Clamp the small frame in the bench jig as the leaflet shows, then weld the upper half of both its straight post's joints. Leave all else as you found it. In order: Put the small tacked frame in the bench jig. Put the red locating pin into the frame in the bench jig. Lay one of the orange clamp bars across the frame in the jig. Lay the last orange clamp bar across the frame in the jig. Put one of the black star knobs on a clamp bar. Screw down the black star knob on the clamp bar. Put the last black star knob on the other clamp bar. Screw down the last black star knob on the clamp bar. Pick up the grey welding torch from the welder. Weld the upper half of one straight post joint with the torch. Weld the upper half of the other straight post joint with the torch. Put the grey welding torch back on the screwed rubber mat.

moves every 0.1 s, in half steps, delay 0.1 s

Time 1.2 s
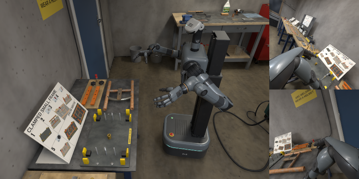C537 R506693617472550418404480521096t517487622i529606624m506607625r482607621e615715685 L530670462413537532535500594096t517513622i529394624m506393625r482393621e647711485

hold
R500498500 L500498500
R500492500e500492500 L500492500e500492500
R500484500e500484500 L500484500e501484501
R500476500e500476500 L500476500e501476501
R500468500e500468500 L500470500e501468501
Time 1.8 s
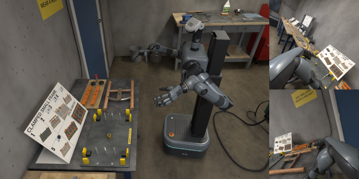C537 R506690617472550418404480521096t517487622i529606624m506607625r482607621e614712685 L530668462413537532535500594096t517513622i529394624m506393625r482393621e647708485

R500462500e500462500 L500462500e500462500
R500456500e499458501 L500456500e499458496
R500450500e496456504 L500448500e498454491
R500452500e497456503 L500452500e499456493
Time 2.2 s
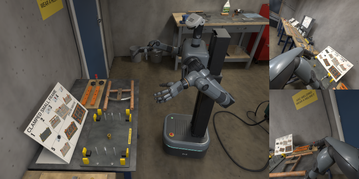C537 R506681617472550418404480521096t517487622i529606624m506607625r482607621e614703686 L530659462413537532535500594096t517513622i529394624m506393625r482393621e647699484

R500458500e500460500 L500460500e500460500
R500458500e500460500 L500458500e500460500
R500458500e500458500 L500458500e500458500
R500458500e500458500 L500458500e500458500
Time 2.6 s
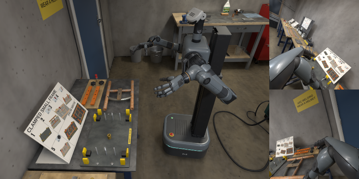C537 R506671617472550418404480521096t517487622i529606624m506607625r482607621e613693686 L530649462413537532535500594096t517513622i529394624m506393625r482393621e646689483

R500462500e501460499 L500462500e500460503
R500460500e501460499 L500460500e501460501
R500458500e500458500 L500456500e500458500
R500458500e503458500 L500458500e500458500
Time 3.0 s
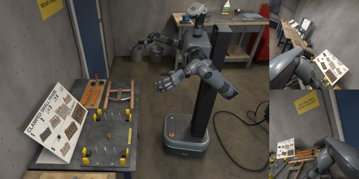C537 R506662617472550418404480521096t517487622i529606624m506607625r482607621e614684686 L530640462413537532535500594096t517513622i529394624m506393625r482393621e647680483

R500458500e501458501 L500458500e500460500
R500460500e500460500 L500460500e501460501
R500458500e500460500 L500458500e500458500
R500460500e501460499 L500460500e500460500
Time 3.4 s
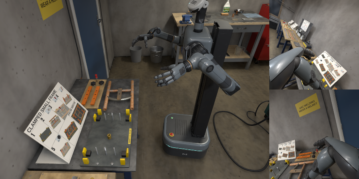C537 R506653617472550418404480521096t517487622i529606624m506607625r482607621e614675686 L530630462413537532535500594096t517513622i529394624m506393625r482393621e647671483

R500460500e503460500 L500460500e500462503
R500460500e503458500 L501458501e501460501
R500456500e500458500 L501456501e501458499
R500460500e500460500 L500460500e500460500
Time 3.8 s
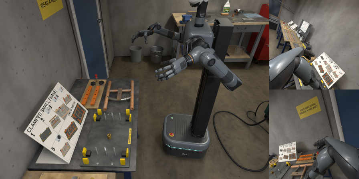C537 R506644617472550418404480521096t517487622i529606624m506607625r482607621e614666686 L530621462413537532535500594096t517513622i529394624m506393625r482393621e647662484

R500460500e500460500 L499462499e500460500
R500460500e500460500 L500460500e500460500
R500458500e500460500 L500458500e500460500
R501460501e501460499 L500460500e501460501
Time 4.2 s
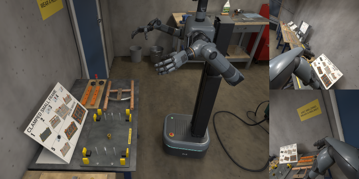C537 R506635617472550418404480521096t517487622i529606624m506607625r482607621e614657686 L530612462413537532535500594096t517513622i529394624m506393625r482393621e646653483

R501460501e500460500 L500460500e500460500
R500462500e500460500 L500462500e501462501
R500460500e500460500 L500460500e500460500
R500460500e500460500 L500460500e500460500
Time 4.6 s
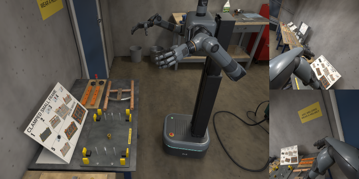C537 R506626617472550418404480521096t517487622i529606624m506607625r482607621e614648686 L530604462413537532535500594096t517513622i529394624m506393625r482393621e647644484

R500460500e500460500 L500460500e500460500
R500462500e500460500 L500462500e500462503
R500466500e503462497 L500466500e501464507
R500474500e506466495 L500472500e502468511
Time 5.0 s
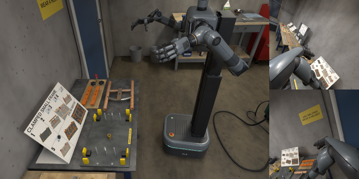C537 R506617617472551418404480521096t517487622i529606624m506607625r482607621e614639686 L530595462413537532535500594096t517513622i529394624m506393625r482393621e647635484

R500482500e503476497 L500480500e502478509
R500488500 L500490500e500490503
L500496500
hold
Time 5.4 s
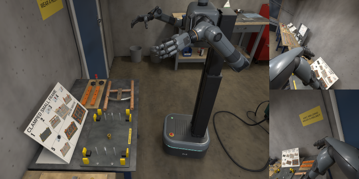C537 R506614617472550418404480521096t517487622i529606623m506607625r482607621e615636685 L530592462413537532535500594096t517513622i529394624m506393625r482393621e647632485

hold
hold
B500500503
B501500508
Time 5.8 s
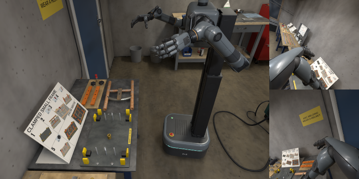C537 R506614617472550418404480520096t517487622i529606624m506607625r482607621e614636685 L531591462413537532535500594096t517513622i529394624m506393625r482393621e647632485

B503500515
R499500499 B504500523
L499500499 B505500530
B505500536
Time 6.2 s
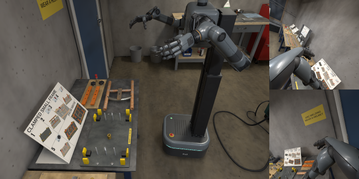C537 R502614610477550417403480514096t517487622i529606624m506607625r482607621e606636685 L536591457411537527529500596096t517513622i529394624m506393625r482393621e651632487

R500500497 L501500499 B506500541
B508500546
B509500552
B509501557
